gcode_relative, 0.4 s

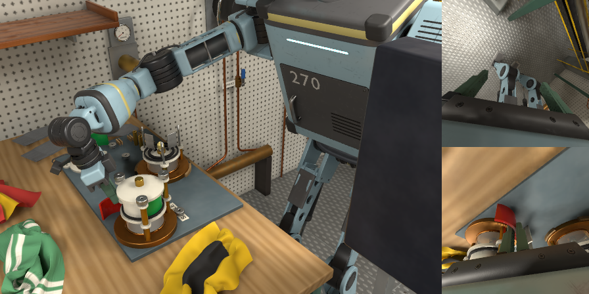R 601 -250 859, -29 17 -94, -51 -86 0, 6. L 153 222 708, 8 -29 -95, 37 -88 30, 110. Base. Camera 976 542 1487, -59 -63 -51, -72 69 -3

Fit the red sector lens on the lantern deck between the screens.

T1 G91 G1 X-4.6 Y-1.8 Z26.0 A0.0 B0.1 C-0.5 S0.0
